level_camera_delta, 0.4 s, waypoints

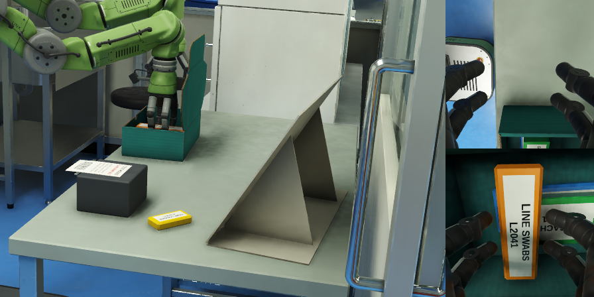R -127 483 1781, 0 100 0, 15 0 99, 52, tips 18 -34 146, 18 34 146, -18 34 147, -18 -33 146. L -134 423 2064, 0 100 0, 99 0 -15, 71, tips 18 43 146, 18 -43 147, -18 -43 147, -18 43 147. Base. Camera 1342, 2 29 96, 100 -6 0

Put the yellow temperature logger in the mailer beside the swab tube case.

R496465490500498500501t500500500i500501500m500501500r500500500 L500500500500500500501t500500500i500500500m500500500r500500500 B500500500
